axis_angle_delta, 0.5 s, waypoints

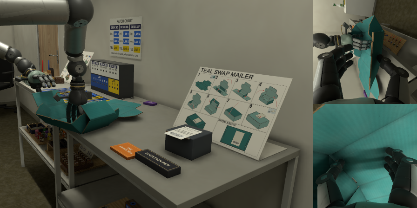R 515 -6 19, 1 1 -100, 6 100 1, 101, tips 0 -62 145, 23 57 146, 0 57 146, -23 58 146. L 456 211 120, 15 -90 -42, -7 41 -91, 60, tips 0 39 145, 23 -38 147, 0 -38 147, -23 -38 147. Base. Camera 82 -1060 367, 61 76 -22, 78 -62 4

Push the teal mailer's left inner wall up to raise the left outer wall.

right position: -0.3 0.1 -1.2; rotation: 0.92 0.16 -0.37 0.4; gripper: 8.7; thumb: 0.0 1.5 0.1; index: 0.0 -0.2 0.1; middle: 0.0 0.1 0.0; ring: 0.0 0.0 0.0
left position: 2.5 -9.7 2.0; rotation: 0.03 0.02 1.00 5.1; gripper: 6.0; thumb: 0.0 0.1 0.0; index: 0.0 0.0 0.0; middle: 0.0 -0.1 0.0; ring: 0.0 0.0 0.0
base: 0.0 0.0 0.0
